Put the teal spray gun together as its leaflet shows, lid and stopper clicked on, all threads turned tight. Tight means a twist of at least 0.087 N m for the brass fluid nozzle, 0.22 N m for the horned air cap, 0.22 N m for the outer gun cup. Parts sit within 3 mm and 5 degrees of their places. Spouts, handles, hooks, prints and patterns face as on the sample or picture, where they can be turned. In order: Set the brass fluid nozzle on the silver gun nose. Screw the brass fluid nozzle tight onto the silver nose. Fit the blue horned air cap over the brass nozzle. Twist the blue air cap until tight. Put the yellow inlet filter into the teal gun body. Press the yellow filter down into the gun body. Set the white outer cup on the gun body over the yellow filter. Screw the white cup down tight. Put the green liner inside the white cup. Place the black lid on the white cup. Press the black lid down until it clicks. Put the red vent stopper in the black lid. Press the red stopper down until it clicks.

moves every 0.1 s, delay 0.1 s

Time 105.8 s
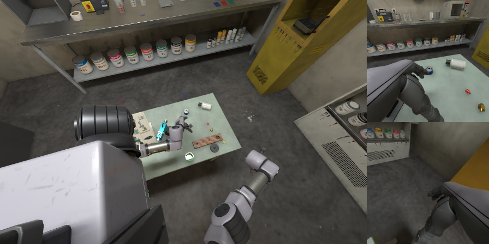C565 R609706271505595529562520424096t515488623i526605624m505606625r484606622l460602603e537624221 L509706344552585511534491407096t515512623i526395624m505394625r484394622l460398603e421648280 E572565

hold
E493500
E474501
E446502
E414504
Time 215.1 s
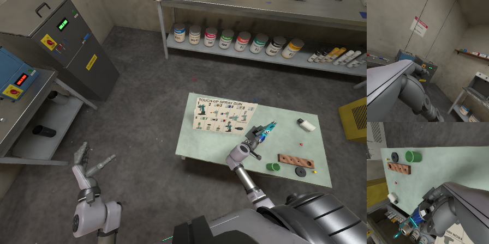C568 R618691296574502567508599489025t514518624i523572626m505543564r488541557l473539552e594641196 L414627269526536590591522465096t515512623i526395624m505394625r484394622l460398603e437632139 E482569

R501498500532499530500
R501498500528499526500
R501498500526499524500
R502499500525499522500
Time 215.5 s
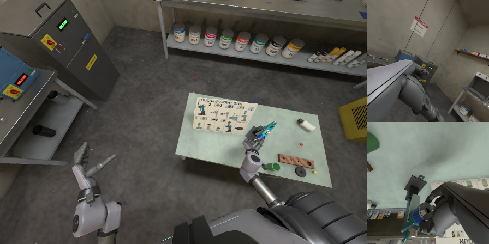C568 R618690296573502569466588533025t514519624i523573626m505544563r488542556l472540551e611628190 L414627269526536590591522465096t515512623i526395624m505394625r484394622l460398603e437632139 E482569

R502499500522499520500
R501499500522499520500
R502500499523500521500
R502500499524500522500
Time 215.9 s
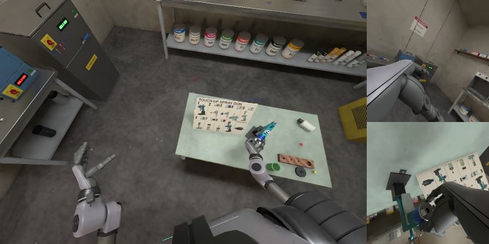C569 R619690295572502569443558558025t514519624i523573626m505544563r488542556l472540551e620621194 L414627269526536590591522466096t515512623i526395624m505394625r484394622l460398603e437632139 E482569

R501500500524499523500
R502500500528500526500
R502500499533500531500
R501500499531500530500t504510499r500501499l500501500
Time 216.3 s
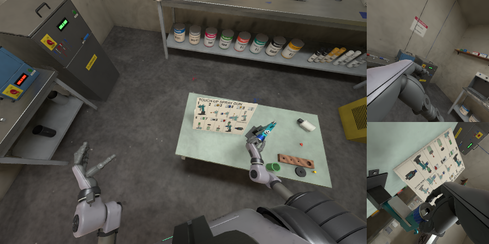C569 R619690295571500570430503571025t513519624i523573626m505544563r488542556l472540551e619624197 L414627269525536590591522466096t515512623i526395624m505394625r484394622l460398603e437632139 E482569

R501500499525500524500
R500501500516500515500
R500501500507500506500
hold
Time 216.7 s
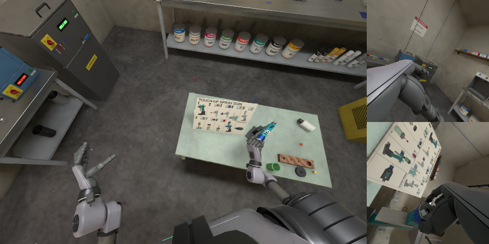C568 R619690295571499571433468567025t514518624i523573626m505544563r488543556l472541551e614630200 L414627269525536590591522466096t515512623i526395624m505394625r484394622l460398603e437632139 E482569

hold
R501501500509501509500
R501501499519501519500
R501501499529500527500
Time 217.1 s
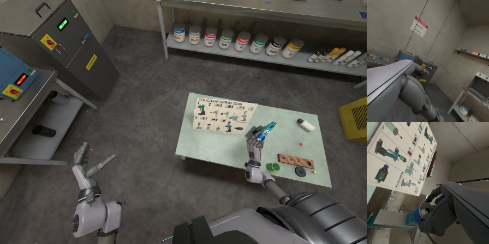C569 R619690295571499570441445559025t515519624i523574626m505544563r488543556l472541551e610634202 L414627269525536590591522466096t515512623i526395624m505394625r484394622l460398603e437632139 E482569

R502502499536500534500
R501502500539500537500
R501502500538501536500
R500502500532501530500
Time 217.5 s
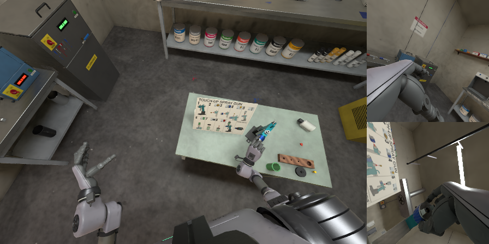C569 R620691294571498570479404519025t515519624i523574626m505544563r488543556l472541551e594646217 L414627269525536590591522466096t515512623i526395624m505394625r484394622l460398603e437632139 E482569

R500501500524501522500
R500501500514501513500
hold
hold
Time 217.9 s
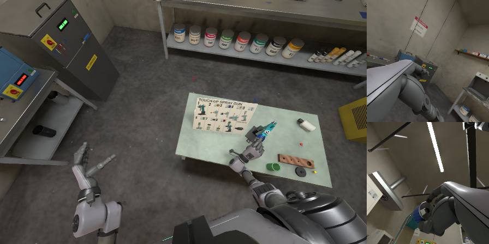C568 R620691294572497569499400497025t515519624i523574626m505544563r488543556l472541551e588649224 L414627269525536590591522466096t515512623i526395624m505394625r484394622l460398603e437632139 E482569

hold
Rt501507499i499491498
Rt501502500i500497500
Rt500499500i500501500
hold
Rt500499500
R500500501499500499500t500499500i500501500
R500499500490500491500t500497500i500503500
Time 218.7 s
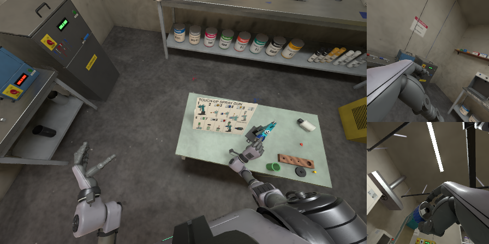C568 R620691294573497569499400497027t515517624i523576626m505544563r488543556l472541551e587649224 L414627269525536590591522466096t515512623i526395624m505394625r484394622l460398603e437632139 E482569

R500499500480500481500t500494500i500506500m500499503r500499503l500499502
R501499499470500472500t500496500i500504500m500500506r500498506l501498505
R501498501463500466500m500500506r500497507l501498506
R500498500461499463500m500500506r500498506l500498505
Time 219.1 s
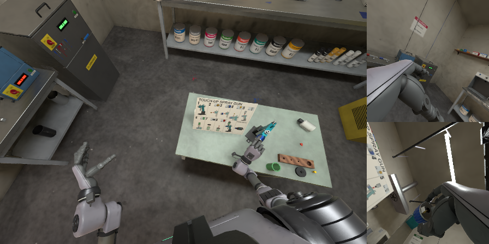C569 R620691295573499569469410531034t515513625i524581626m505544567r488541560l473539554e599643212 L414627269526536590591522465096t515512623i526395624m505394625r484394622l460398603e437632139 E482569

R499498500460499462500i500499500m500499505r500499504l500499503
R499498501460499462500r500500503l500500502
R498499501459499462500m500500502
R498500501461499464500m500501502l500500501
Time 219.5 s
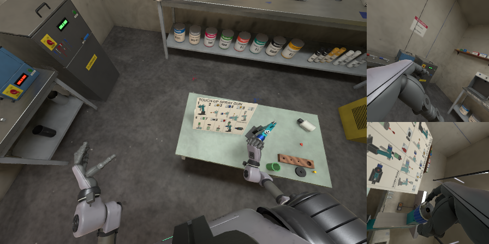C569 R620690295572499569434472569034t515513624i523580626m505543573r489540565l473538559e616628199 L414627269526536590591522465096t515512623i526395624m505394625r484394622l460398603e437632139 E482569

R498500502464498467500
R499499501468499471500m500500501
R499500500472499474500
R498501500475499476500
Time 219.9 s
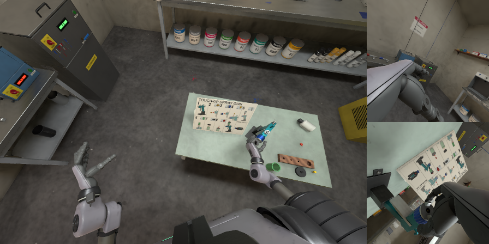C568 R619690295572502569436540565034t515513624i523580626m505544575r489540566l473538559e622620195 L414627269526536590591522466096t515512623i526395624m505394625r484394622l460398603e437632139 E482569

R499500501477500477500
R500500501478500478500
R500501500478500478500
R500501500478500478500
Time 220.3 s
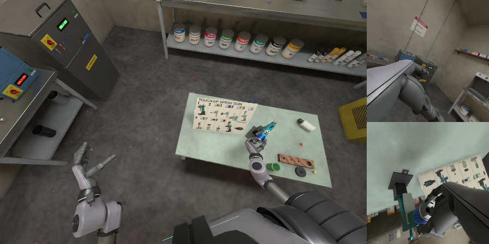C568 R619690296572502570456578544034t515513624i523580626m505544575r489540566l473538559e615625191 L414627269525536590591522466096t515512623i526395624m505394625r484394622l460398603e437632139 E482569

R499501500476501478500
R500502500472501474500
R500502499468501470500
R501502499465501467500
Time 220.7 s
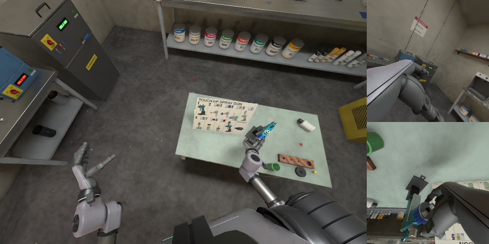C569 R619691296573502569494600503034t515513624i523580626m505543574r489540566l473538559e600637193 L414627269525536590591522466096t515512623i526395624m505394625r484394622l460398603e437632139 E482569

R501502500461500463500
R501502500461501462500
R501501499460501461500
R501500499460501461500
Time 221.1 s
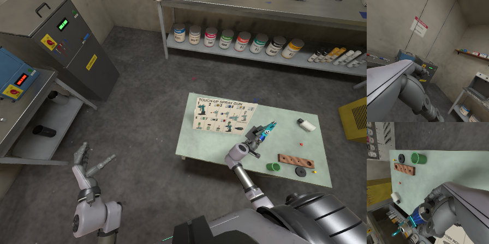C568 R619692295573502568540579454034t515513624i523580626m505543574r489540566l473538559e583648206 L414627269525536590591522466096t515512623i526395624m505394625r484394622l460398603e437632139 E482569

R502500499461501462500
R501500499461500462500
R501500499461500462500
R501500499461500463500
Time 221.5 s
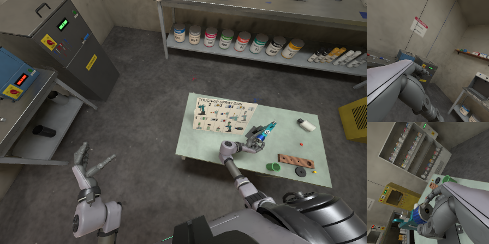C568 R619692295574500567567508426034t515513624i523580626m505543575r489540566l473538559e577651219 L414627269525536590591522466096t515512623i526395624m505394625r484394622l460398603e437632139 E482569

R502499499462500464500
R502499499465500467500
R501500499470500472500
R501500499480500481500
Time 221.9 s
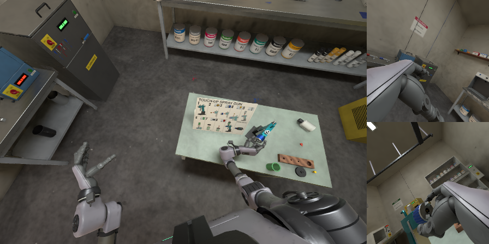C568 R620692294574499567552437442034t515513624i523580626m505543575r489540566l473538559e578651227 L414627269525536590591522466096t515512623i526395624m505394625r484394622l460398603e437632139 E482569

R501500500492500491500
R500500500
hold
R500500499500500501500
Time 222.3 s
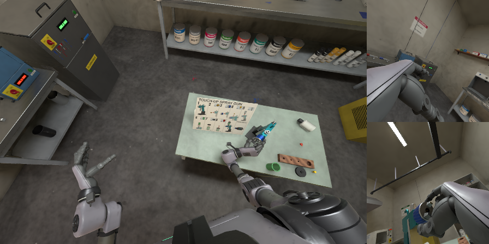C569 R620691294574497567543424450034t515513624i523580626m505543575r489540566l473538559e578651228 L414627269525536590591522466096t515512623i526395624m505394625r484394622l460398603e437632139 E482569

hold
hold
Rt501503500i500496500
Rt500505500i499495500
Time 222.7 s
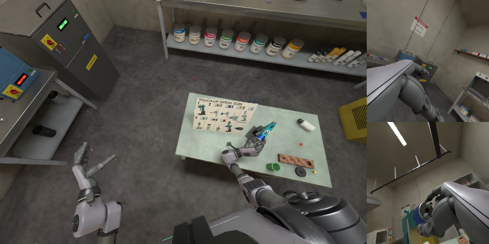C568 R620691294574498567543425451031t515514624i523578626m505543575r489540566l473538559e579651228 L414627269525536590591522466096t515512623i526395624m505394625r484394622l460398603e437632139 E482569

Ri499494500
Rt500504500i499493500
Rt500504500i500497500
R500500501502500502500t501500500i499496499
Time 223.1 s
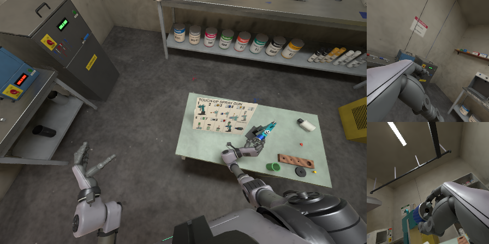C568 R620691294574498567543425450026t515517625i523574627m505543575r489540566l473538559e579651228 L414627269525536590591522466096t515512623i526395624m505394625r484394622l460398603e437632139 E482569

R500500501509500508500t500504499i499492498m500500499
R500501501517500516500t501509498i499488497m500500497r500500497l500500498
R499501501527500526500t501511498i499488497
R498501501534500532500m500500497r500500497l500500497
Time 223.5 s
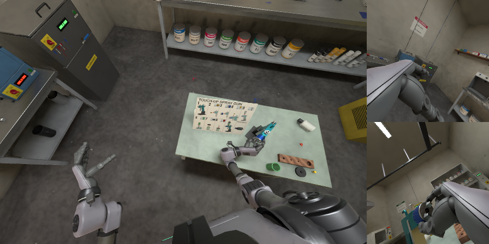C569 R620692294574499567558451435025t514518624i523573626m505544572r489540564l473538558e577651225 L414627269525536590591522466096t515512623i526395624m505394625r484394622l460398603e437632139 E482569

R498501501537500535500m500500497r500500497
R498500501537500536500m500500497l500500498
R498500501537500535500m500500497r500500497l500500498
R499500501538500535500
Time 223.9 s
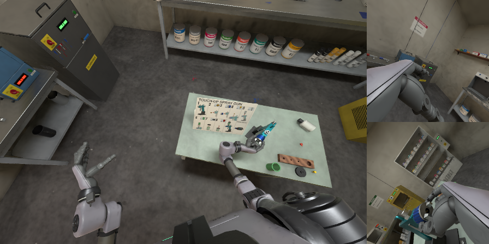C568 R619692295574500567562536431025t514518624i523573625m505544568r489540560l473538555e578651215 L414627269526536590591522466096t515512623i526395624m505394625r484394622l460398603e437632139 E482569

R499499501537500535500t503509499m500500497r500501497l500501498
R499498501538500536500
R499498501538500536500t503510499i499489498m500500497r500501498l500501498
R499498501537500535500
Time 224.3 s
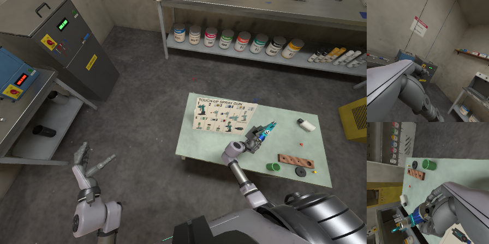C568 R619692296574502567531588463025t514518624i523573625m505544565r488541557l473539553e587645202 L414627269526536590591522465096t515512623i526395624m505394625r484394622l460398603e437632139 E482569

R500497500538499535500m500501498r500501499l500501498
R501497500536499534500
R501498500531499530500
R501498499527500525500
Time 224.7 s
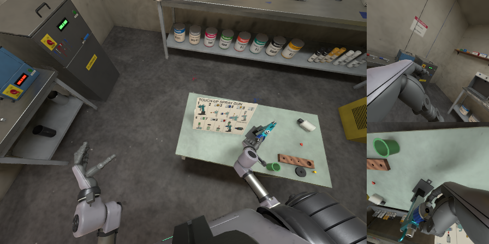C569 R619691296573503568477595521025t514519624i523573626m505545563r488542556l472540551e604633192 L414627269526536590591522465096t515512623i526395624m505394625r484394622l460398603e437632139 E482569

R501498499525500522500
R502499499524499521500
R502499499523499521500
R502500499522499520500
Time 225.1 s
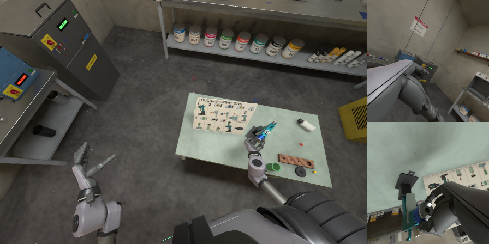C568 R619690296573503569452573548025t515519624i523574626m505545563r488542556l472540551e617623192 L414627269526536590591522465096t515512623i526395624m505394625r484394622l460398603e437632139 E482569

R502500499522499520500
R502500499524499522500
R502500499526499523500
R501500499525499522500
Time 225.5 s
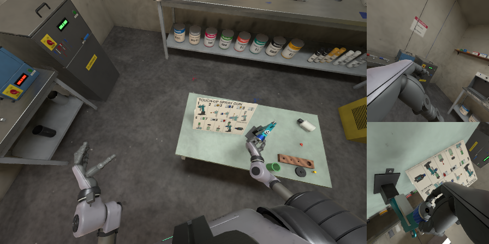C568 R619690295572502570434533567025t514519624i523573626m505545563r488542556l472540551e622620196 L414627269525536590591522466096t515512623i526395624m505394625r484394622l460398603e437632139 E482569

R501500499523500521500
R501501499517500516500
hold
hold
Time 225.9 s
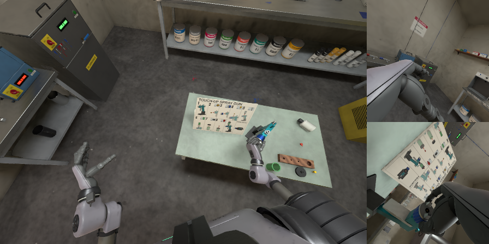C568 R619690295571501570430501571025t514519624i523573626m505545563r488542556l472540551e619624198 L414627269525536590591522466096t515512623i526395624m505394625r484394622l460398603e437632139 E482569

R500500500500500500500
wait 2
R500500499507500507500
R501500499515500514500t503506499i499491498r500501499l500501500
R501501499523500521500t502503500i499493499m500500501r500500501l500500501
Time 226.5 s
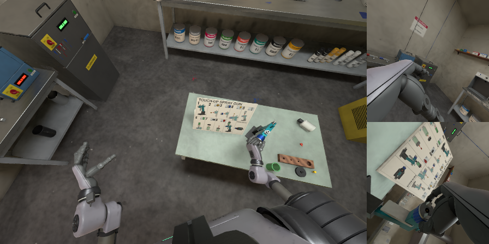C568 R619690295571500570430485570025t514519624i523573626m505545563r488542556l472540551e617627199 L414627269525536590591522466096t515512623i526395624m505394625r484394622l460398603e437632139 E482569

R501501499529500527500t502504500i499492499m500500502r500500502
R501501499532500531500t502506499
R501502499533501532500t502507499i499490498
R501502499533501531500t502508499i499489498m500500499r500500499
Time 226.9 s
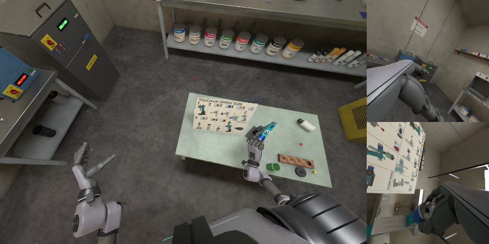C568 R620690295571499570450429550025t515518624i523574626m505545565r488542558l472540552e605639207 L414627269525536590591522466096t515512623i526395624m505394625r484394622l460398603e437632139 E482569

R501502500531501529500t502509499i499488497l500500499
R501501500526501524500m500500498r500501498
R500501500519501518500l500501499
R500501500510501510500
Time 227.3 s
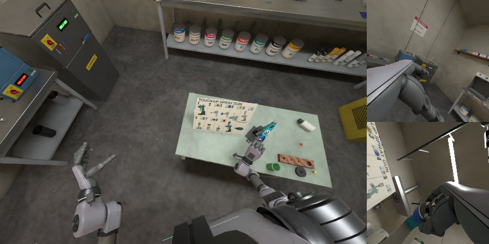C568 R620690295572498570481403516025t514518624i523573626m505545563r488543556l472540551e593646218 L414627269525536590591522466096t515512623i526395624m505394625r484394622l460398603e437632139 E482569

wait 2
Rt502507499i499491498
Rt501502500i500497500
Rt500499500i500501500
R500500500501500500500
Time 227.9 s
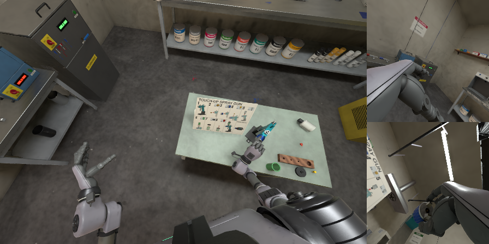C568 R620690295572498569484402514026t514518624i523574626m505545563r488543556l472540551e592647219 L414627269525536590591522466096t515512623i526395624m505394625r484394622l460398603e437632139 E482569

Rt500499500
R500500500499500499500t500499500i500501500
R500500500491500492500t500497500i500503500
R500499500481500483500t501495500i501506500m500499503r500499503l500499502
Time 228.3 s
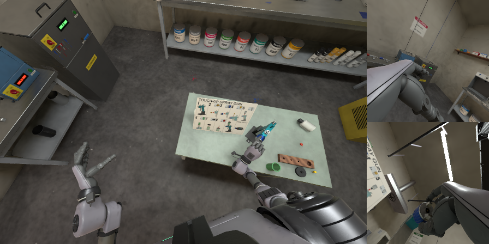C568 R620691295572498569482403515029t514516624i523576626m505545563r488543556l472540551e593646218 L414627269525536590591522466096t515512623i526395624m505394625r484394622l460398603e437632139 E482569

R501499500472500474500t501497500m500500506r500498506l501498505
R500499500466500467500i500502500m500500506r500497507l501498506
R499498501462499464500m500500506r500498506l500498505
R499498501461499464500m500499505r500499504l500499503
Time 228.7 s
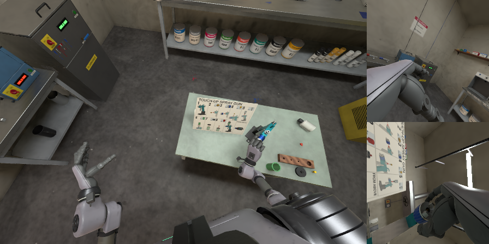C569 R620690295572499569443442558034t515513624i523580626m505544570r489540563l473538557e608636204 L414627269526536590591522465096t515512623i526395624m505394625r484394622l460398603e437632139 E482569

R499499501461499464500l500500502
R498500502462499464500m500500503
R498500501465499468500r500500501l500500501
R499500501468499471500
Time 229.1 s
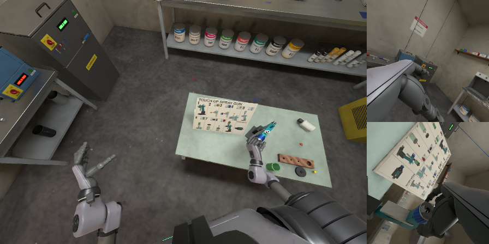C569 R619690295572500570431507572034t515513624i523580626m505543573r489540565l473538559e621622197 L414627269526536590591522465096t515512623i526395624m505394625r484394622l460398603e437632139 E482569

R499500501472499473500m500501502
R499500501476499476500
R499500501477500478500
R500500501478500479500
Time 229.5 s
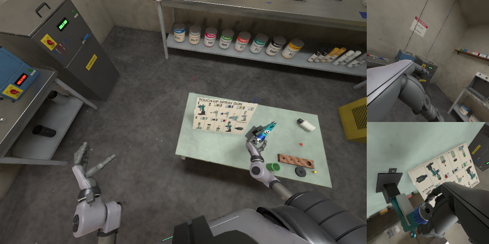C569 R619690296572502570443560557034t515513624i523580626m505544575r489540566l473538559e620621193 L414627269525536590591522466096t515512623i526395624m505394625r484394622l460398603e437632139 E482569

R500501501479500479500
R500501501477501478500m500499499
R500502500476501477500
R500502500474500476500
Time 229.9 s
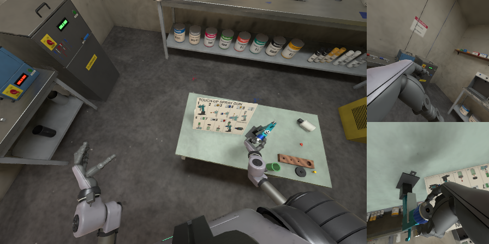C569 R619690296572502569467589531034t515513624i523580626m505544575r489540566l473538559e609630191 L414627269525536590591522466096t515512623i526395624m505394625r484394622l460398603e437632139 E482569

R500502499470500472500
R500502499465500467500
R499501499468501469500
R500501500475501475500
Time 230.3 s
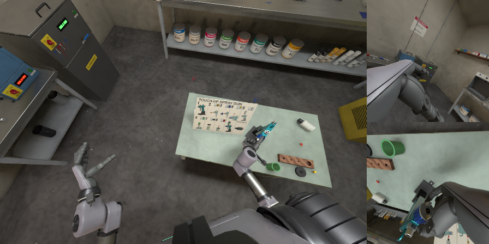C569 R619691296572503569509599486034t515513624i523580626m505543574r489540566l473538559e593642197 L414627269525536590591522466096t515512623i526395624m505394625r484394622l460398603e437632139 E482569

R501500499485501485500
R501499500494501494500
hold
R500500500
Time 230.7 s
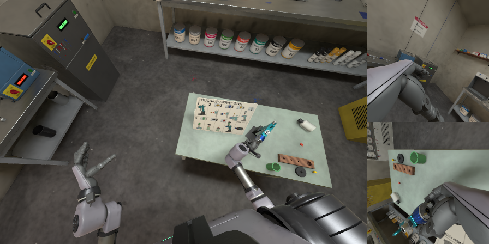C568 R619691296573502568527591468034t515513624i523580626m505543574r489540566l473538559e589644201 L414627269525536590591522466096t515512623i526395624m505394625r484394622l460398603e437632139 E482569

Rt500501500i500499500
Rt500504500i499495500
Rt500505500
Ri499495500
Rt500504500i499495500
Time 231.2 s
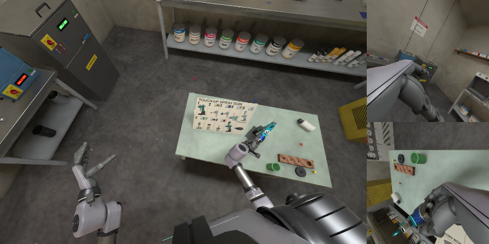C568 R619691296574502568527591468028t515516624i523576626m505543574r489540566l473538559e589644201 L414627269525536590591522466096t515512623i526395624m505394625r484394622l460398603e437632139 E482569

Rt500504500i499494500
R500500500501500501500t501502500i500497499
R500500500507500506500t501506499i500493498m500500498r500500498l500500498
R500499501515500514500t501510499i499490498m500500497r500500497
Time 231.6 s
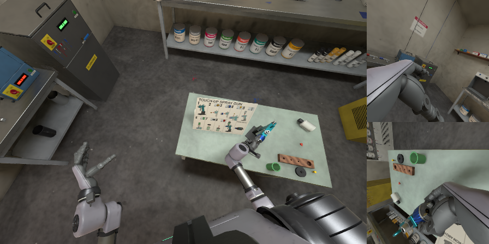C569 R619691296574502568523593473025t515518624i523574626m505543574r489540566l473538559e590644200 L414627269525536590591522466096t515512623i526395624m505394625r484394622l460398603e437632139 E482569

R501499500524500523500m500500497r500500497l500500497
R501498500531500529500t501510498i499489498m500500497r500500497
R501498500531500529500m500500497r500500497l500500498
R501498500528499526500t503510499m500500497r500500497l500500498
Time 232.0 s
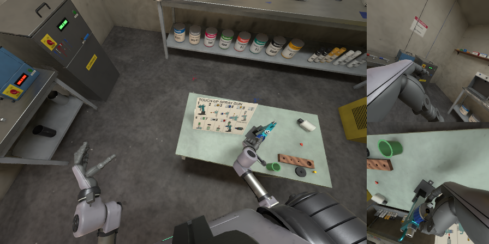C569 R619691296573502568485598514024t512519624i523573626m505543570r489540562l473538556e604634192 L414627269526536590591522465096t515512623i526395624m505394625r484394622l460398603e437632139 E482569

R500499500526499523500t505509499m500500497r500500497l500500498
R500499500524499522500
R501499500523499522500m500500497r500501497l500501498
R501499500523499522500
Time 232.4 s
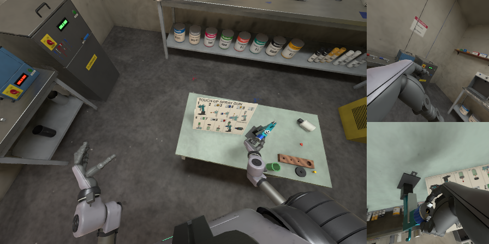C569 R619690296573501569455577546024t511520624i523573626m505543566r489540558l473538554e616624192 L414627269526536590591522465096t515512623i526395624m505394625r484394622l460398603e437632139 E482569

R501499500523499522500t507509499m500500497l500501498
R500499501524499522500m500501498r500501499
R499497502525499523500
R498496503526499523500t504507499m500501499r500502499l500501499
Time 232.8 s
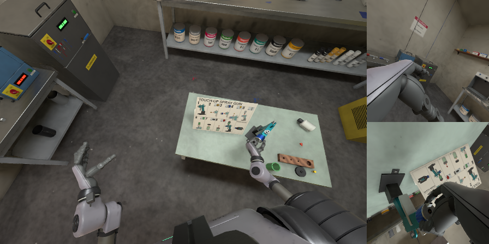C569 R620691295572501570436540565023t514520624i523574626m505544563r488542556l473539552e622620196 L414627269525536590591522466096t515512623i526395624m505394625r484394622l460398603e437632139 E482569

R499497502523500522500
R499497502517500517500
R500498501510500509500
hold
